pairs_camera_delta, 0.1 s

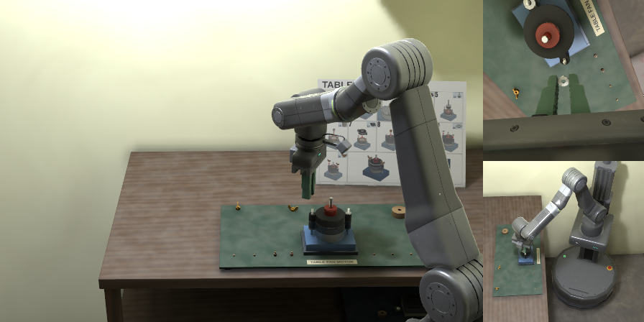R 161 74 1935, 1 89 46, -43 42 -80, 13. Camera 1965, 0 -89 -46

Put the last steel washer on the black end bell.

position x=+10 y=+6 z=-5 rotation rx=-0.1 ry=+0.1 rz=-0.2 grip=-4
